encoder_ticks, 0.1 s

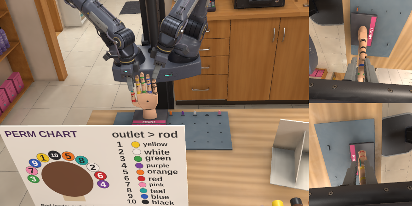R joints 2 30 29 110 -39 59 -35, 408 -105 1000, 0 0 -100, -99 10 0, 16. L joints -21 27 4 103 1 51 -72, 410 3 1052, -4 -37 -93, 99 -11 0, 16. Torso joints 561. Camera 1580 64 1737, -81 -5 -58, 0 100 -9
2076,2392,2383,3295,1605,2721,1655,16,1806,2354,2089,3224,2060,2632,1228,16,561

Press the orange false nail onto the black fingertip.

2076,2393,2383,3295,1604,2721,1655,16,1806,2354,2089,3224,2060,2631,1227,16,560
